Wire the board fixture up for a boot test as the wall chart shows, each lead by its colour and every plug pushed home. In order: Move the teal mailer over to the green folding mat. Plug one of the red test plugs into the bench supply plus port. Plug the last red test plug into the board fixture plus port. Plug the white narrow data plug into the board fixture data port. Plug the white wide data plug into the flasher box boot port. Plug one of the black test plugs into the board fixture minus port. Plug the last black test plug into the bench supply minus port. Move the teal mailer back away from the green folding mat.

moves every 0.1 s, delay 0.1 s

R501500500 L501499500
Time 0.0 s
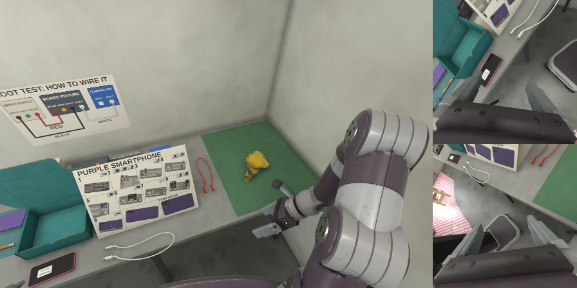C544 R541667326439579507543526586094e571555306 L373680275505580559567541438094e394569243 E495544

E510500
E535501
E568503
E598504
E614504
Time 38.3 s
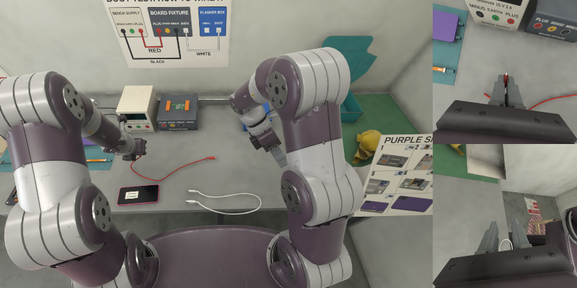C554 R556637330556573460503451413030e537546307 L434663355499591541600500502009e444550299 E497554

hold
R501498500501499500504
R504495501502495502500
R510492503503490503500
R519490508505483505500
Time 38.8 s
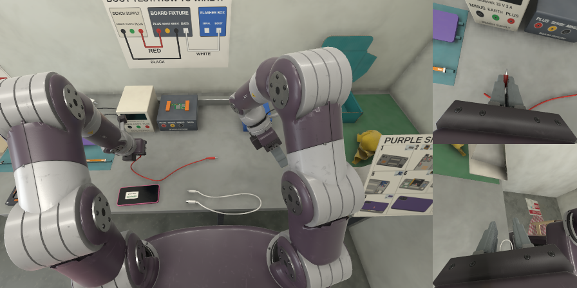C554 R557637330556574463506452413034e538545306 L434663355499591541600500502009e444550299 E497554

R525491511507477508505 L500499502
R529495513507474508500 L497500512
R530499514507473508504 L495502525
R529501515507473507500 L493506539
R528502514507473506504 L493508545501500501500
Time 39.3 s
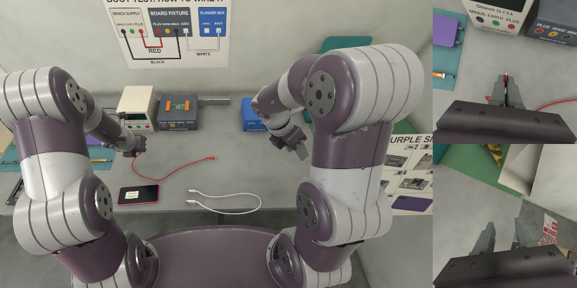C554 R570634337555584496548465419043e546536293 L433664361500591541600499502009e442551305 E497554

R528503514507472506500 L495507535502500501500
R527503513508472506500 L498501522
R526502511510473505500 L499497510
R525503512510473505503
R523503512510474505500
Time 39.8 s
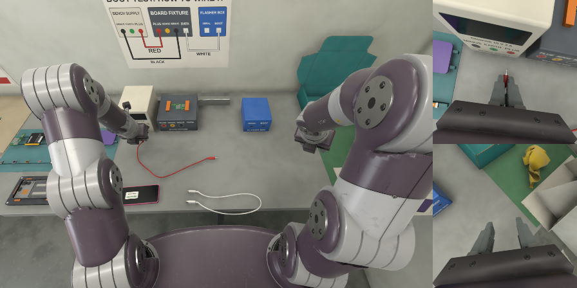C554 R586636345538586534585482451047e555533282 L431667376499591542600500502009e441557315 E497554

R522503512511474506500 L500500500
R520503510511474506500e521519496
R520502508510477506500e524518502
R515502505508483505500e523513506
R510501503506489504500
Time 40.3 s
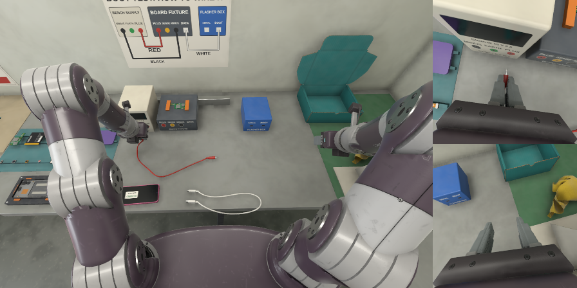C554 R597637352506580560600497495050e566539281 L431666377499591542600500502009e441557315 E497554

R505500502
hold
hold
hold
R500499499
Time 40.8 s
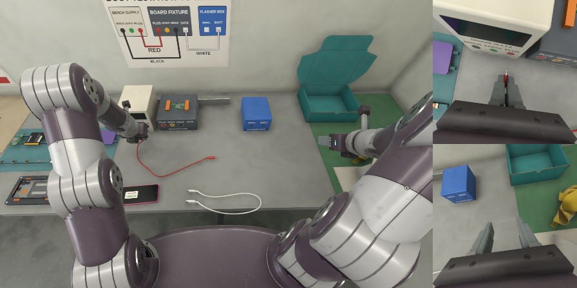C554 R600637353497577564600500505050e571541282 L431666377499591542600500502009e441556315 E497554

hold
L500499501
L500500503
L501500504
L501500505
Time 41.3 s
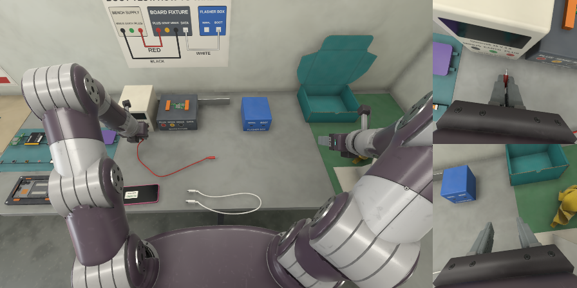C554 R600637353497577564600500505050e571541282 L431667378499591542600500502009e441557315 E497554

L500499505
L500499505
L500500505
L500500505
L500500505
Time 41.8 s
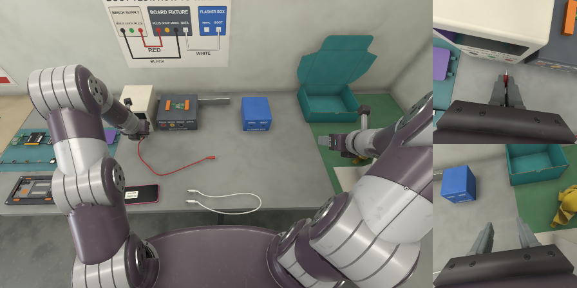C554 R600637353497577564600500505050e571541282 L431667381499591542600500502009e441559317 E497554

L501500505
L501499505
L500499504
L500500504
L500499505
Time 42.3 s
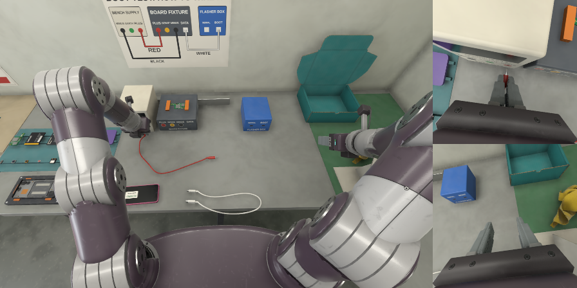C554 R600637353497577564600500505050e571541282 L431667384499591542600500502009e441560318 E497554

L500499505
L500499505
L500499505
L500498506
L500498506
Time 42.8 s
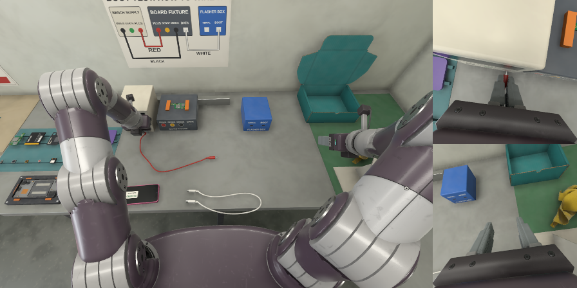C554 R600637353497577564600500505050e571541282 L431668387499591542600500502009e441562320 E497554

L500498507
L500498508
L500498509
L500498509
hold
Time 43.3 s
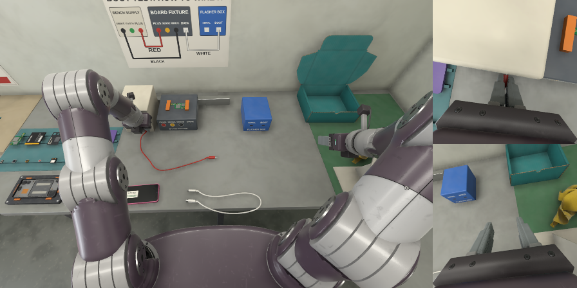C554 R600637353497576564600500505050e571541283 L431668389499591541600500502009e441563321 E497554

L500500500500500500500
L500499500501500500500
hold
hold
hold
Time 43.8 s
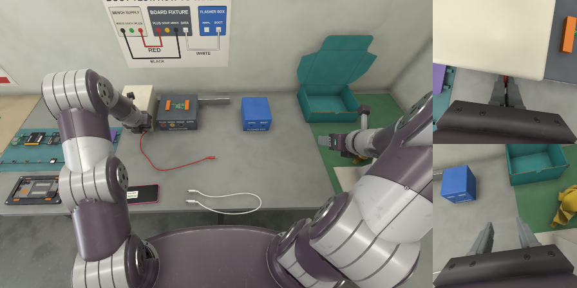C554 R600637353497577564600500505050e571541282 L431668389499591541600500502009e441563320 E497554

hold
L500498500501501500500
L500498499
L500498498
hold
hold
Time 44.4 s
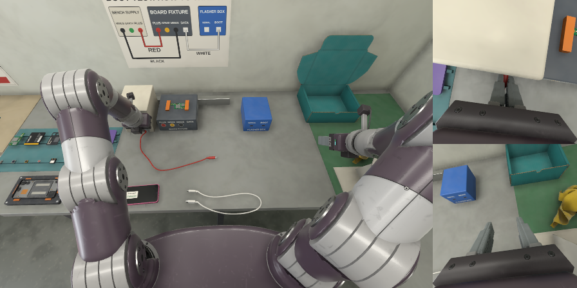C554 R600637353497577564600500505050e571541282 L431668388499591542600500502009e441563320 E497554

L501498498500500500515
hold
hold
hold
L499500500
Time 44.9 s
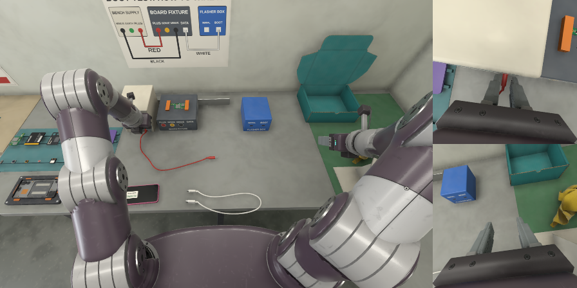C554 R600637353497577564600500505050e571541282 L431667388499591542600500502024e441562320 E497554

hold
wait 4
L499499499
hold
hold
hold
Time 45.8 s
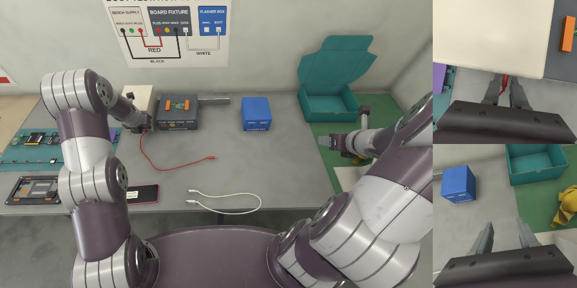C554 R600637353497577564600500505050e571541282 L431667389499591542600500502024e441563320 E497554

L500495495
L502490491501503500504
L509485483502509500500
L517482476502516499506
L529484474503523499500
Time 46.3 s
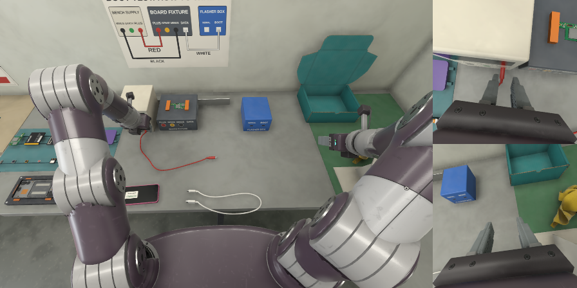C554 R600637353497577564600500505050e571541282 L435661382505590544599500489033e442556314 E497554

L539489475504527499505
L545494477504528498500
L548498479503529497505
L549500481503529497500
L549501482503529497505
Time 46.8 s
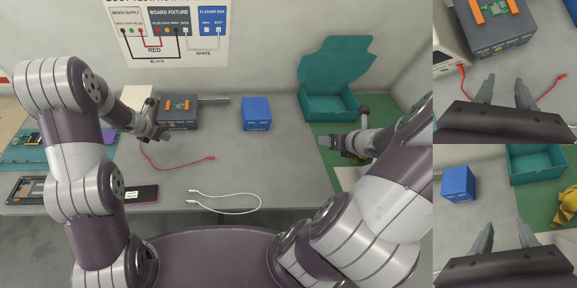C554 R600637353497577564600500505050e571541282 L456658371527587542583501445043e446550310 E497554

L550503483503530496500
L550506483503530495500
L549509484502529495500
L548510485501529495500
L545515486501529495500
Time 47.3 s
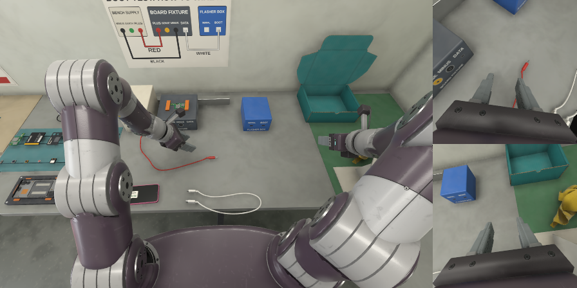C554 R600637353497577564600500505050e571541282 L483662363552582525542500409048e453553314 E497554

L540519487501527495505
L529517490501521496500
L517513494500514497497
L508507496500507498500
L502502498500502499500
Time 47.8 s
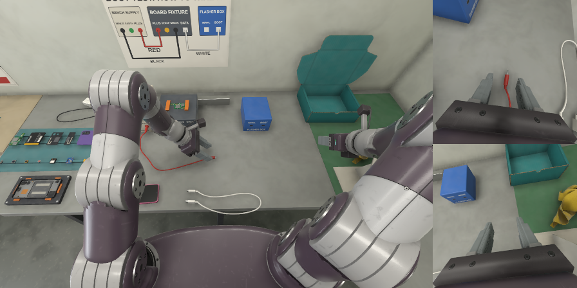C554 R600638353497577564600500505050e571541282 L499670358562578503505500400050e460564322 E497554

hold
hold
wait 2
L500500498500500500470
L501502497500499500500
L502503497
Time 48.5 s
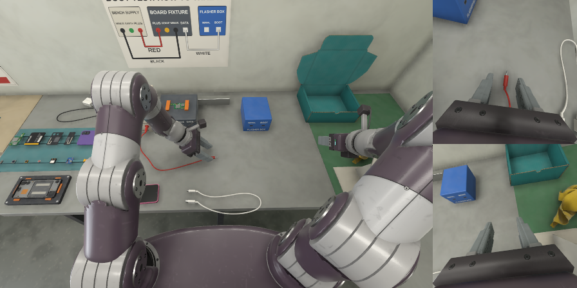C554 R600637353497577564600500505050e571541282 L500670358562578503504500400036e460565323 E497554

L502503498
L502503498500499500500
L501504498
L500504499
L499504499
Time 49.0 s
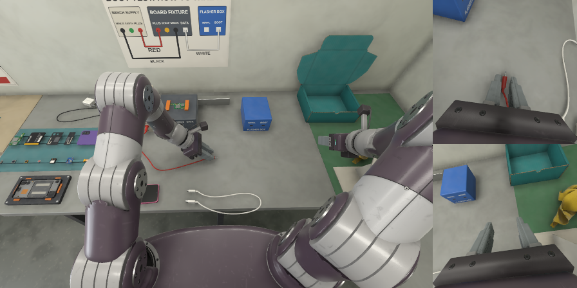C554 R600637353497577564600500505050e571541282 L501673357562578503506500400020e461566324 E497554

L499504499
L500504499
L500504499
L499503499
L499502499
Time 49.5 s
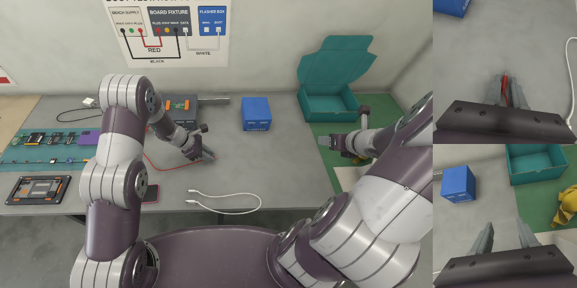C554 R600637353497577564600500505050e571541282 L501675357562578503506500400020e461568325 E497554

L499499499
hold
hold
hold
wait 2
L499499499500500500480
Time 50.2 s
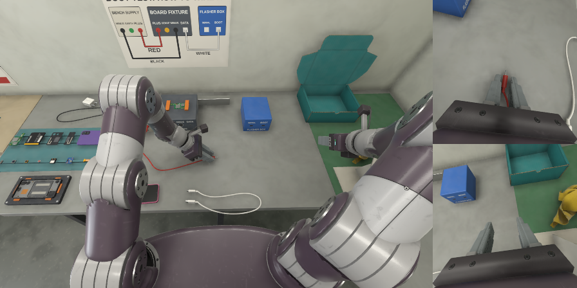C554 R600637353497577564600500505050e571541282 L501675357562578503506500400020e461568325 E497554

hold
hold
hold
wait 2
L499495499500498500500
L497489500500495500500
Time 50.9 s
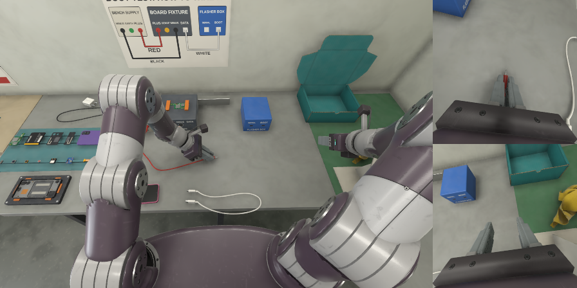C554 R600637353497577564600500505050e571541282 L501675357562578504506500400010e461568325 E497554

L490482502499488500500
L482477505497481499500
L473479508496476499500
L466484509495473498500
L463489511496472498500
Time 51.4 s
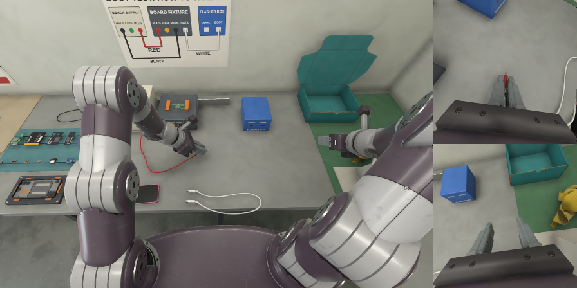C554 R600637353497577564600500505050e571541282 L492665360559578520539494408010e457559319 E497554

L462493512496472498500
L461496512496471497500
L461497513497471497500
L461499514498471497500
L461501515498471496500
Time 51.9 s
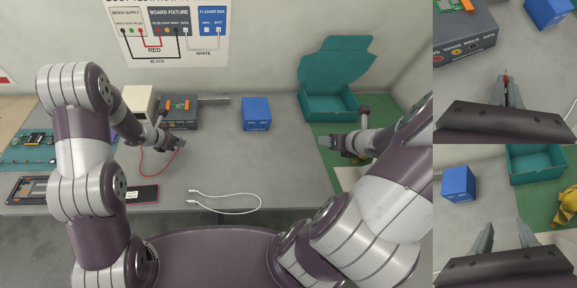C554 R600637353497577564600500505050e571541282 L470663367546577544580485442010e448555314 E497554

L461502517498472496500
L463504519499472496500
L469506522500473497500
L475507523500476497500
L485506519500483498500
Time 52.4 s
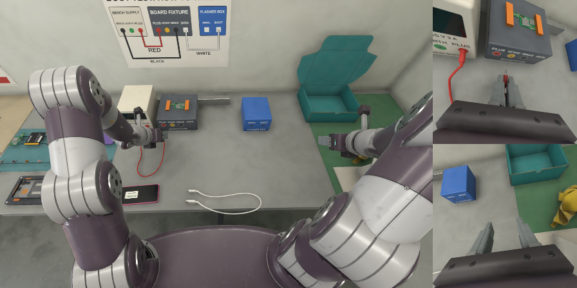C554 R600637353497577564600500505050e571541282 L452665378525576561597476490010e443558315 E497554

L493503514500491499500
L498500507
L500499502
hold
hold
hold
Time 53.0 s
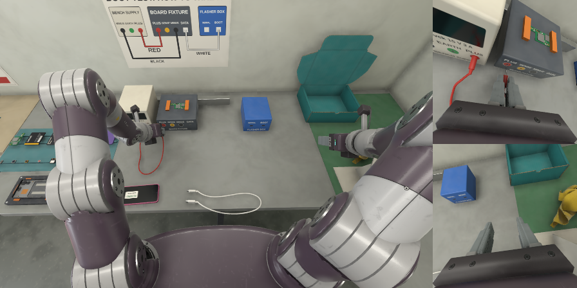C554 R600637353497577564600500505050e571541282 L449667384519575563597474502010e443561318 E497554

hold
L500499500
L500499503
L500500504
L500500504
L500499505
L499499505
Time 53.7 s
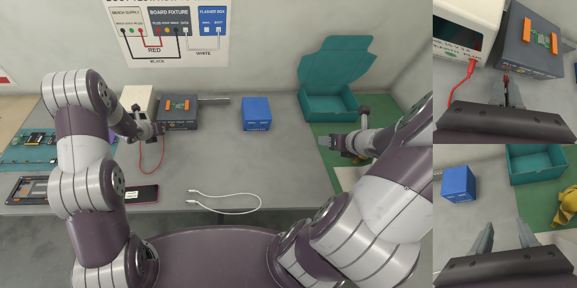C554 R600637353497577564600500505050e571541282 L449667386519575563597474502010e443561318 E497554

L499499504
L500498504
L500498505
L500498506
L500498506
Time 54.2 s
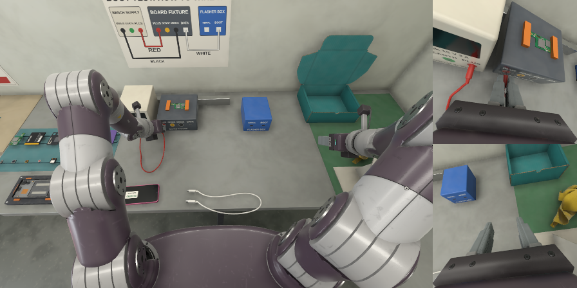C554 R600637353497577564600500505050e571541282 L449667388519576562597474502010e443562319 E497554

L500498506
L500498507
L500498509
L499498509
hold
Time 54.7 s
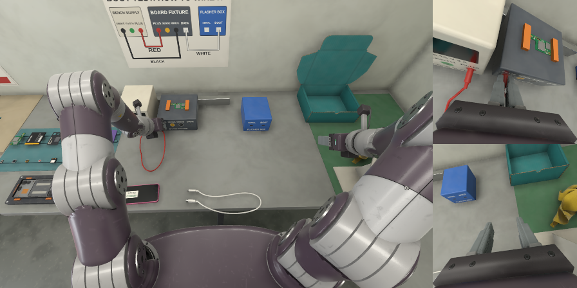C554 R600637353497576564600500505050e571541283 L449667391519576562597474502010e444563321 E497554

L500498505
hold
hold
L500498502
L500498500
hold
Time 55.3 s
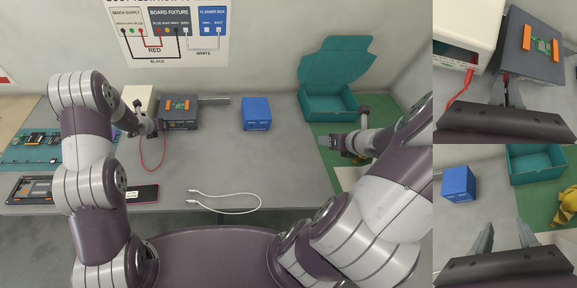C554 R600637353497577564600500505050e571541282 L449667391519576562597474502010e444563320 E497554

L500498500
hold
hold
L500498499
L500498498
hold
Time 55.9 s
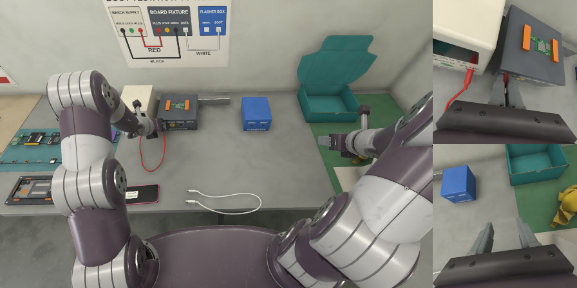C554 R600637353497577564600500505050e571541282 L449667390519576563597474502010e443563320 E497554

hold
L500498498500500500515
L500498498500500500514
hold
hold
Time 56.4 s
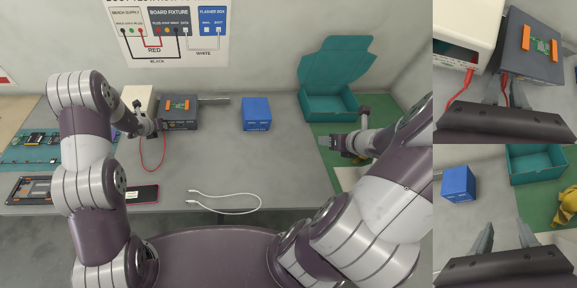C554 R600637353497577564600500505050e571541282 L448667390519576563597474502024e443563320 E497554

hold
hold
hold
hold
R490500497499497500500 L499495496500501500504
R478502494499493500500 L497490491500501501509
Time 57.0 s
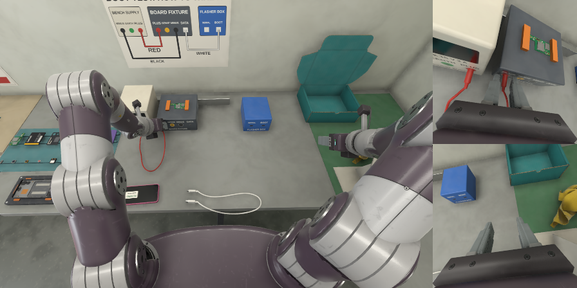C554 R599638353497577564600500505050e571541282 L448667390519576563597474502024e443563320 E497554

R464504491498488500500 L494483481501503504500
R453506488497485500500 L493476472501505506511
R448507487497483499500 L490471465501508508500
R446507486496482499500e488496499 L487470462501509510506
R446507486496482499500 L486470463501510511500
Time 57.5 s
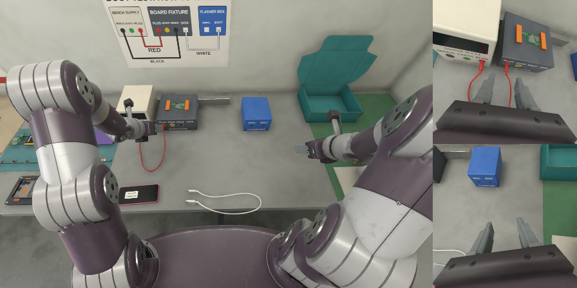C554 R576641348482580557595499530050e565540280 L444654377517576563599485492050e443552309 E497554

R447508487496482499500 L486472466502510510500
R448509486496481500500 L489478474501507508500
R448508486497481499500 L492485483500505505500
R448509487497482499500e488498509 L496493491500503503500e499495491
R447509487497482499500e487499512 Le501500495
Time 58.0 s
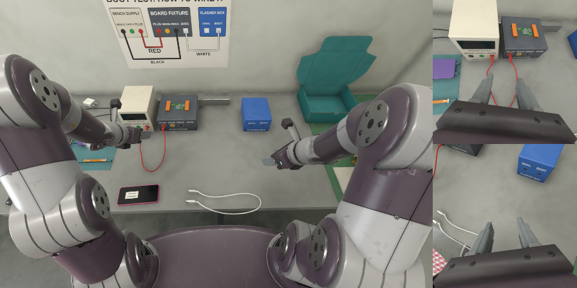C554 R547647341468585543579499561050e557540280 L438643363514576563598500479050e442540293 E497554

R448510487497482498500
R449510486498482498500
R450510486498482498500
R449510487498482498500
R449511487498481498500
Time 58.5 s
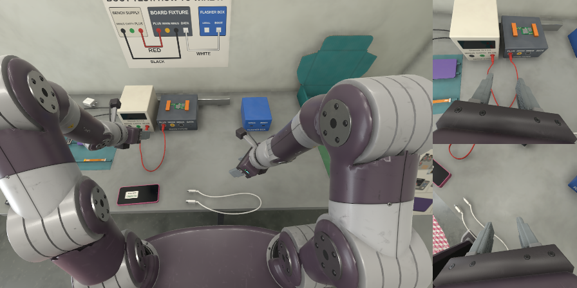C554 R519653333462589526555499584050e548540285 L438643363513577563598500478050e443540292 E497554

R451512488498482498500
R451513488498482498500
R451514488499482498500
R453517488499482498500
R456519490499483498500
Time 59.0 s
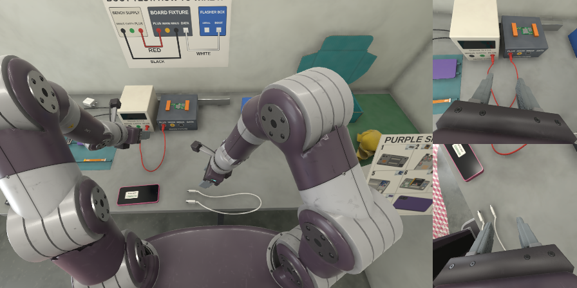C554 R491661326461592510523500597050e533545294 L438643363513577563598500478050e443540292 E497554

R467517493500487499500
R480513495500491500500
R491506497
hold
R500499500
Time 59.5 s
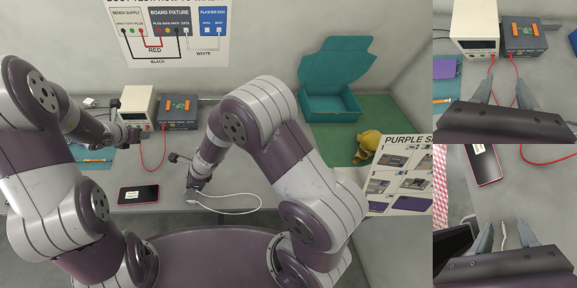C554 R479668323463593502506500600050e520552299 L438643363514577563598500478050e443540292 E497554

R500499500500500500500
hold
hold
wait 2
R502499500 L501498499
L502498499
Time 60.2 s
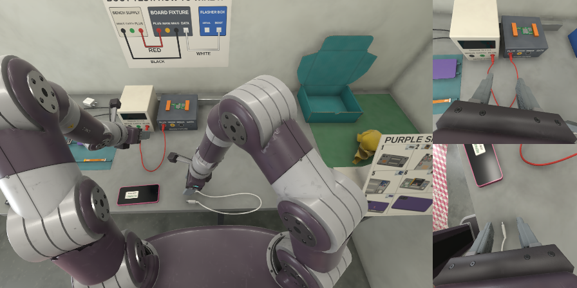C554 R478668323463593502506500600050e520552299 L438643363514577563598500478050e443540292 E497554

hold
hold
hold
R500500499500500500467
R499502498500499500500
R498503497
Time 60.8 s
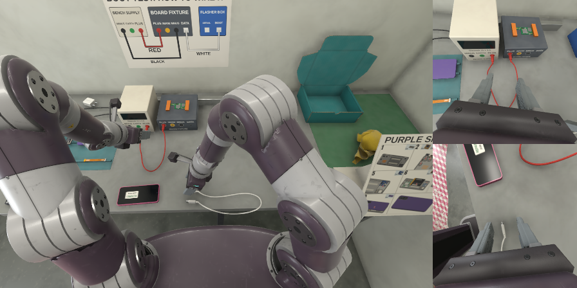C554 R479668323463593502506500600039e520552299 L439643363514577563598500478050e443540292 E497554

R498503496
R499503496
R498503496501499500500
R498503497
R499503498
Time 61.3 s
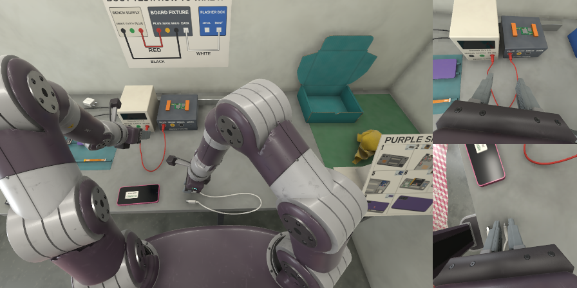C554 R477670322463593502504500600017e519554299 L439643363514577563598500478050e443540292 E497554

R501504498
R501504499
R501504499
R501504499
R501503500
